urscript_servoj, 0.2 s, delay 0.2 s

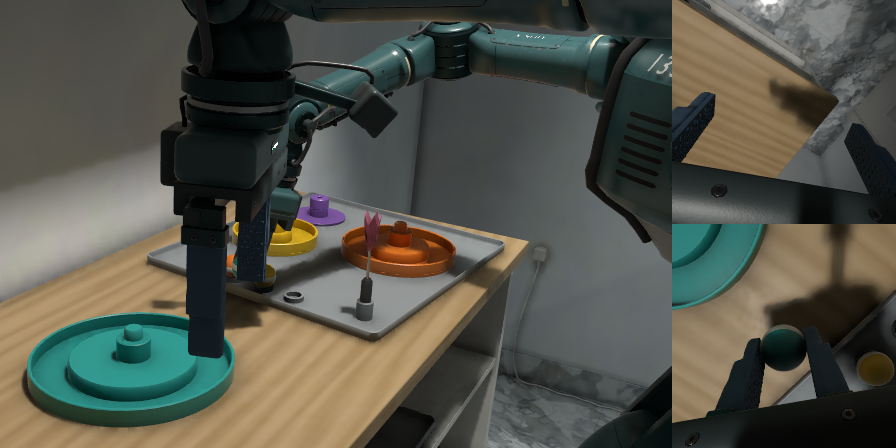R joints 91 32 -107 84 -93 61 22, 560 -140 80, 20 12 -97, 52 -86 0, 34. L joints -35 125 35 94 117 -83 22, 454 380 276, 0 0 -100, 0 100 0, 110. Torso joints 353. Base. Camera 332 883 511, 10 -94 -33, -99 -13 7
servoj([1.5807, 0.5634, -1.8594, 1.4657, -1.6236, 1.0680, 0.3897]) # right
rq_move(177) # right
servoj([-0.6146, 2.1744, 0.6110, 1.6365, 2.0478, -1.4536, 0.3924]) # left
rq_move(0) # left
set_torso([0.353])
set_base([0.000, 0.000, 0.0000])

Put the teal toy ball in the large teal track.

servoj([1.5434, 0.4517, -1.8302, 1.5120, -1.8280, 0.8935, 0.5722]) # right
rq_move(255) # right
set_base([0.000, 0.000, -0.0004])
